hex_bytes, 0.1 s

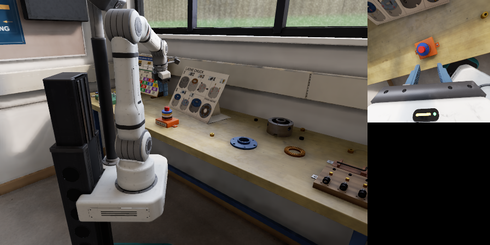R -105 291 1187, 5 97 25, 51 19 -84, 44. Base. Camera 1357, 0 36 93, 100 -1 0

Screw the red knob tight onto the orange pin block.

7F380A7F8800800800997800800800
